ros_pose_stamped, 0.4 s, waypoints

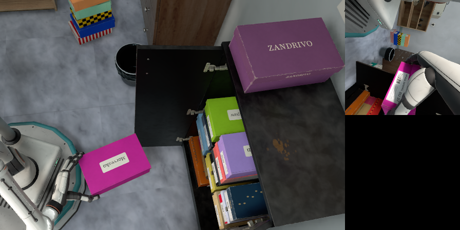R 403 50 562, 67 60 -44, -67 74 -1, 136, tips 21 -26 168, 30 158 170, 6 158 172, -17 165 162, -40 152 142. Base. Camera 677 -199 1983, 0 42 -91, 96 26 12
pose: {position: {x: 0.4030, y: 0.0500, z: 0.5617}, orientation: {x: -0.307, y: 0.792, z: 0.187, w: 0.493}}
gripper: {position: 0.1363}
thumb: {thumb_x: 0.0213, thumb_y: -0.0258, thumb_z: 0.1683}
index: {index_x: 0.0304, index_y: 0.1584, index_z: 0.1702}
middle: {middle_x: 0.0060, middle_y: 0.1580, middle_z: 0.1721}
ring: {ring_x: -0.0171, ring_y: 0.1646, ring_z: 0.1621}
little: {little_x: -0.0398, little_y: 0.1518, little_z: 0.1425}
base: {forward: 0.0000, left: 0.0000, turn_left: 0.000}

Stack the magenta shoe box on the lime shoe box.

pose: {position: {x: 0.4527, y: 0.0938, z: 0.6266}, orientation: {x: -0.313, y: 0.787, z: 0.196, w: 0.495}}
thumb: {thumb_x: 0.0183, thumb_y: 0.0012, thumb_z: 0.1743}
index: {index_x: 0.0311, index_y: 0.1370, index_z: 0.1761}
middle: {middle_x: 0.0041, middle_y: 0.1453, middle_z: 0.1741}
ring: {ring_x: -0.0158, ring_y: 0.1603, ring_z: 0.1641}
base: {forward: 0.0001, left: 0.0000, turn_left: 0.000}
